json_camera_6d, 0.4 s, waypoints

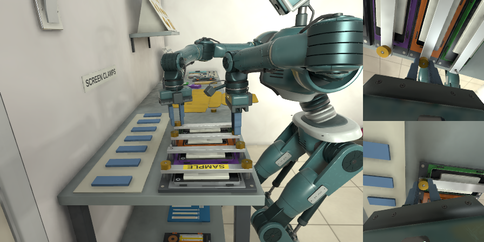R -15 2 863, 7 94 34, 96 -16 23, 23. L 172 25 754, 8 94 34, 0 -34 94, 23. Base. Camera 343, -7 -94 -34
{"right": {"position": [-0.015, 0.002, 0.863], "rotation": [-0.267, -0.308, 0.913, 0.961, -0.157, 0.228], "gripper": 0.023}, "left": {"position": [0.172, 0.025, 0.754], "rotation": [-0.997, 0.074, 0.022, -0.004, -0.340, 0.941], "gripper": 0.023}, "base": [0.000, 0.000, 0.000]}

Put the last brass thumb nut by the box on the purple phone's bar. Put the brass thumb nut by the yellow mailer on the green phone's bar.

{"right": {"position": [-0.015, 0.002, 0.863], "rotation": [-0.267, -0.308, 0.913, 0.961, -0.157, 0.228], "gripper": 0.035}, "left": {"position": [0.172, 0.025, 0.754], "rotation": [-0.997, 0.077, 0.014, -0.013, -0.339, 0.941], "gripper": 0.035}, "base": [0.000, 0.000, 0.000]}
